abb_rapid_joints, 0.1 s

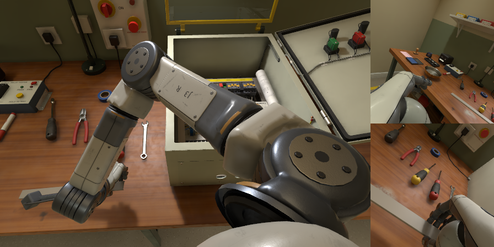R joints 85 12 -124 106 -128 88 -32, 393 -68 812, -1 0 -100, 74 -67 -1, 21, tips 15 29 124, 21 65 125, 4 65 125, -12 64 122, -27 64 110. L joints -42 21 53 108 117 -66 -13, 275 336 935, 39 -82 -42, -92 -36 -14, 96, tips 15 12 123, 21 -106 124, 4 -106 125, -13 -107 122, -28 -104 102. Torso joints 587. Camera 91 -55 1372, 42 -45 -79, -74 -68 0
T_ROB_R: MoveAbsJ [84.8,12.2,-124.4,105.8,-128.1,88.4,-31.6], vmax, fine, tool0;
T_ROB_R: g_MoveTo 20.7;
T_ROB_R: Set_thumb [15.3,29.3,123.9];
T_ROB_R: Set_index [21.0,65.2,125.1];
T_ROB_R: Set_middle [3.9,64.8,124.8];
T_ROB_R: Set_ring [-12.3,64.1,121.7];
T_ROB_R: Set_little [-27.5,63.9,109.6];
T_ROB_L: MoveAbsJ [-41.9,20.8,53.2,107.8,116.8,-65.5,-13.1], vmax, fine, tool0;
T_ROB_L: g_MoveTo 96.0;
T_ROB_L: Set_thumb [15.0,12.0,123.1];
T_ROB_L: Set_index [21.1,-105.7,124.2];
T_ROB_L: Set_middle [4.0,-106.2,125.3];
T_ROB_L: Set_ring [-12.6,-106.9,121.5];
T_ROB_L: Set_little [-28.1,-104.4,102.2];
Set_torso [587.0];

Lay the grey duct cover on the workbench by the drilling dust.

T_ROB_R: MoveAbsJ [84.9,12.4,-124.5,106.0,-128.2,88.4,-31.4], vmax, fine, tool0;
T_ROB_R: g_MoveTo 5.1;
T_ROB_R: Set_thumb [15.3,44.3,119.0];
T_ROB_R: Set_index [21.3,56.2,122.8];
T_ROB_R: Set_middle [4.0,60.6,122.6];
T_ROB_R: Set_ring [-12.3,63.0,121.6];
